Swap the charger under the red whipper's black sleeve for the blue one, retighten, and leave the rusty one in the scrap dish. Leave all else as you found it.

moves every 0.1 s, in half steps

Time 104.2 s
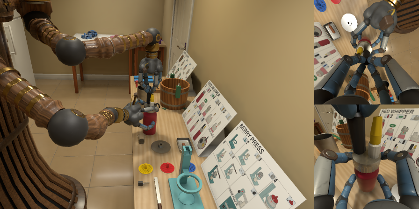C528 R496661528566533568534567434096t500442678i558501678m504557678r444495678e438591388 L496625534500600500409500458015t500517679i518500679m500482679r483500679e419558464

Rt502520494 L497510503500596500500m500501500e504516505
Rt502520494 L497510503500596500500e504514505
Rt502520494 L497510503500596500500e504514505
Rt502520494 L497512503500594500500e501514502
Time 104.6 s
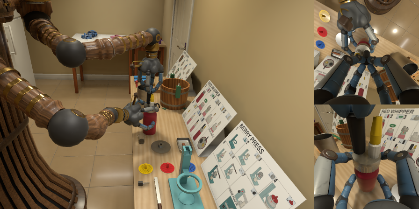C528 R496661528566533568534567434096t500442678i558501678m504557678r444495678e438591388 L496625534501600499404501529015t500517679i518500679m500482679r483500679e419559464

Rt502520494 L497512503500594500500e501520504
Rt502520494 L497510503500596500500e501520504
Rt502520494 L499510503500596500500i499502500e501518504
Rt502520494 L497512503500596500500m500501499r500500499e501518504
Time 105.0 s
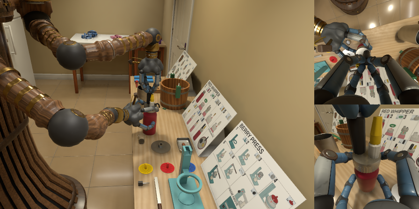C528 R496661528566533568534567434096t500442678i558501678m504557678r444495678e438591388 L496625534501600499447501585015t500517679i518500679m500482679r483500679e419562464

Rt502520494 L497512503500596500500e501518504
Rt502520494 L497510503500596500500e501520504
Rt502520494 L499510503500596500500r501500500e501518504
Rt502520494 L499510503500594500500m501502500e502520506
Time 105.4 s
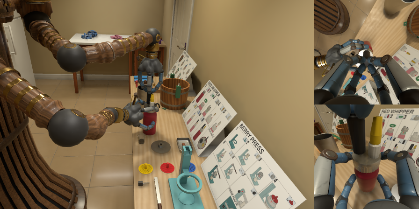C528 R496661528566533568534567434096t500442678i558501678m504557678r444495678e438591388 L496625534500600500517500599015t500517679i517500679m500482679r482500679e419564465

Rt502520494 L497510503500582500500e502520506
Rt502520494 L497510503500548500500e501514504
Rt502520494 Lr502500500
Rt502520494 L499510503500504500500
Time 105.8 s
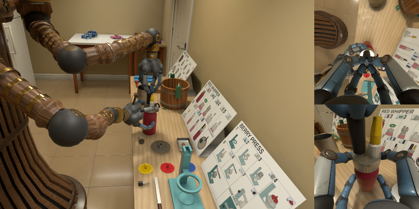C528 R496661528566533568534567434096t500442678i558501678m504557678r444495678e438591388 L496625534500600500545500590015t500517679i517500679m500483679r482500679e419566465

Rt502520494 Lt500501500
Rt502520494 L497508503
Rt502520494 L497498503t500501500
Rt502520494 L497492503500490500500
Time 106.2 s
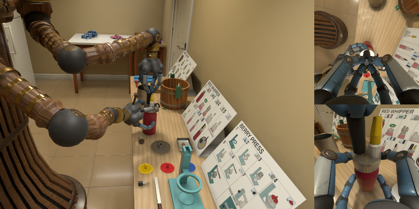C528 R496661528566533568534567434096t500442678i558501678m504557678r444494677e438591388 L496624534500600500544500590016t500518679i517501679m500483679r482500679e419566465

Rt502520494 L499492503500454500500m501502499
Rt502520494 L499496503500420500500t500499500i500499500m500501499e505488502
Rt502520494 L497498503500408500500m500499500r499500500
Rt502520494 L496498501500408500500r499500500e505486502
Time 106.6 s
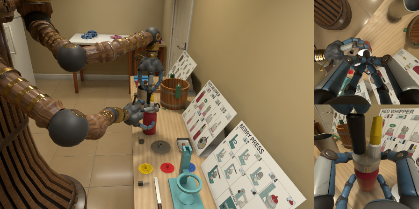C528 R496661528566533568534567434096t500442678i558501678m504557678r444495678e438591388 L496624534500600500486500599014t500517679i517500679m501484678r483500679e419564464

Rt502520494 L498498501500408500500
Rt502520494 L498500501500408500500e505486502
Rt502520494 L499500503500408500500
Rt502520494 L499498503498406501500
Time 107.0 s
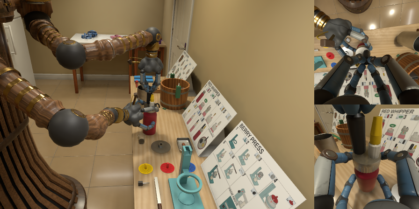C528 R496661528566533568534567434096t500442678i558501678m504557678r444495678e438591388 L496624534500600500430500572015t500517679i517500679m501483679r483500679e418561464

Rt502520494 L497498503498406501500e505490502
Rt502520494 L499500503500408500500
Rt502520494 L499500503500408500500e506492504
Rt502520494 L497500503500408500500
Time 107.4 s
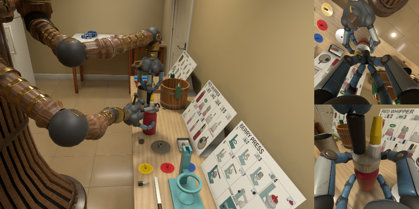C528 R496661528566533568534567434096t500442678i558501678m504557678r444495678e438591388 L496624534500600500400500498015t500517679i517500679m501483679r483500679e419559464

Rt502520494 L497500503500408500500e506492504
Rt502520494 L499500503500408500500
Rt502520494 L499498503500406500500
Rt502520494 L498498501500406500500e506492504
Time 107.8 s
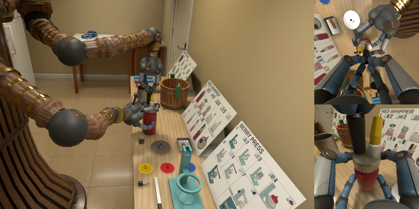C528 R496661528566533568534567434096t500442678i558501678m504557678r444495678e438591388 L496624534500600500427500432015t500517679i517500679m501483679r483500679e419558464

Rt502520494 L498498501499408498500
Rt502520494 L498498501499408498500e503492501
Rt502520494 L497500503500408500500
Rt502520494 L497500503500408500500
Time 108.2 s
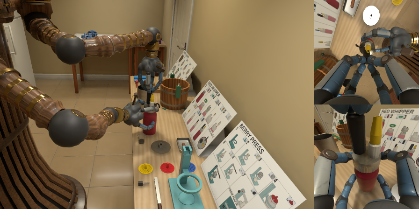C528 R496661528566533568534567434096t500442678i558501678m504557678r444495677e438591388 L496624534500600500490500401015t500517679i517500679m501483679r483500679e419556463

Rt502520494 L497500503500408500500e507496506
Rt502520494 L499500503500406500500
Rt502520494 L499500503500406500500e506494504
Rt502520494 L497500503500408500500
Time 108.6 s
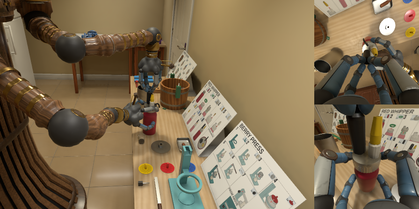C528 R496661528566533568534567434096t500442678i558501678m504557678r444495677e438591388 L496624534500600500558500419015t500517679i517500679m501483679r483500679e419555464

Rt502520494 L499498503500408500500e506496504
Rt502520494 L498498501500408500500
Rt502520494 L498498501500408500500e503498503
Rt502520494 L499498503500408500500
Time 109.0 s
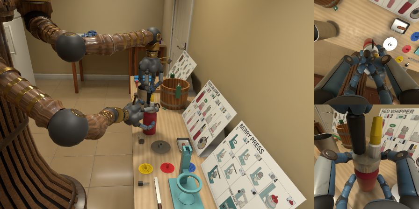C528 R496661528566533568534567434096t500442678i558501678m504557678r444495678e438591388 L496624534500600500597500478015t500517679i517500679m501483679r483500679e419554464

Rt502520494r527523490 L497500503500408500500e503494501
Rt502520494 L496500501500406500500
Rt502520494 L498498501500406500500e503500503
Rt502520494 L499500503500414500500
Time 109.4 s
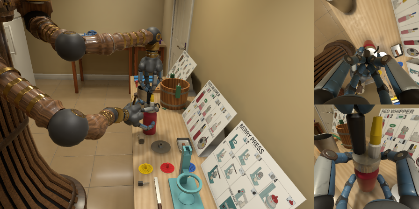C528 R496661528566533568534567434096t500442678i558501678m504557678r444495678e438591388 L496624534500600500588500547015t500517679i517500679m501483679r483500679e419553464

Rt502520494 L499510503500448500500
Rt502520494 L497518503500490500500
Rt502520494 L497514503500538500500m499500500e503504501
Rt502520494 L497512503500578500500
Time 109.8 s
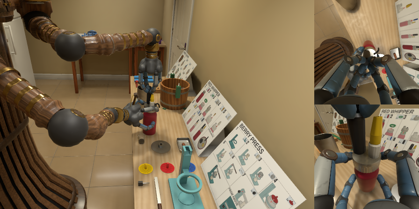C528 R496661528566533568534567434096t500442678i558501678m505557678r444494677e438591388 L496625534500600500587500550015t500517679i517500679m500483679r482500679e419553464

Rt502520494 L499510503500594500500
Rt502520494 L499512503500596500500i501500500e504516505
Rt502520494 L497512503500596500500r501499500e504512505
Rt502520494 L496510501500594500500e503508503
